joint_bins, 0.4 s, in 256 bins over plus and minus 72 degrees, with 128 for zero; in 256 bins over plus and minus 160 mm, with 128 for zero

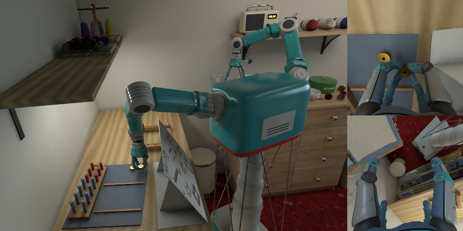R joints 136 57 -122 103 -47 70 140, 429 -198 310, 0 0 -100, 0 100 0, 126, tips 0 -73 123, 72 0 123, 0 72 123, -72 0 123. L joints 56 121 -104 125 -93 40 -55, 189 553 43, 0 0 -100, 35 -94 0, 20, tips 0 15 122, 16 0 123, 0 -19 123, -17 0 123. Torso joints 440. Base. Camera -775 791 792, 82 -37 -44, -43 -90 -5

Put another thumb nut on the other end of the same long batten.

128 128 128 128 128 128 128 255 128 128 128 128 128 128 128 128 128 128 128 128 136 114 145 124 133 148 144 11 128 127 127 127 128 127 128 129 127 128 128 127 128 128 128 128
